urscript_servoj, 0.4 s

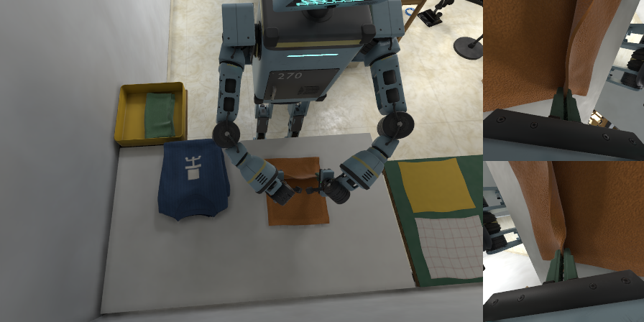R joints 78 15 -98 62 104 -91 -43, 398 -103 59, -57 1 -82, 82 -1 -57, 4. L joints 84 12 -110 60 -66 87 -47, 405 104 59, -57 0 -82, -82 2 57, 3. Torso joints 510. Base. Camera 708 -280 1114, -35 3 -94, 6 100 1
servoj([1.3628, 0.2595, -1.7152, 1.0906, 1.8111, -1.5963, -0.7467]) # right
rq_move(245) # right
servoj([1.4598, 0.2162, -1.9113, 1.0436, -1.1604, 1.5146, -0.8268]) # left
rq_move(248) # left
set_torso([0.510])
set_base([0.000, 0.000, 0.0000])

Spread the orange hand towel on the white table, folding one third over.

servoj([1.3560, 0.2404, -1.7146, 1.0461, 1.8146, -1.6085, -0.7700]) # right
rq_move(255) # right
servoj([1.4506, 0.2008, -1.9097, 1.0022, -1.1537, 1.5292, -0.8440]) # left
rq_move(252) # left
